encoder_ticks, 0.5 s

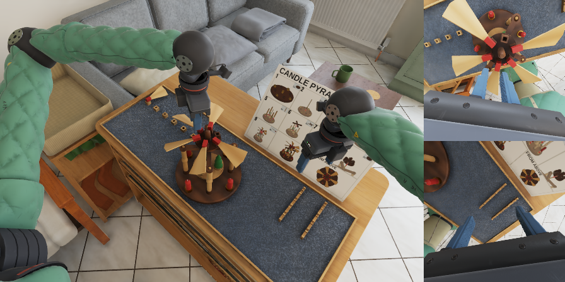R joints 127 39 -115 108 -64 82 4, 717 -144 988, 0 0 -100, 84 -55 0, 80. L joints 112 49 -84 121 115 -102 -138, 586 164 1047, -1 1 -100, -55 -83 0, 24. Torso joints 452. Camera 244 -160 1566, 48 38 -79, 63 -77 2
3492,2496,740,3275,1321,2979,2092,80,3319,2605,1095,3429,3351,891,479,24,452

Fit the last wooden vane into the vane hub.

3491,2496,740,3275,1321,2979,2091,80,3304,2700,1067,3411,3308,879,613,24,452
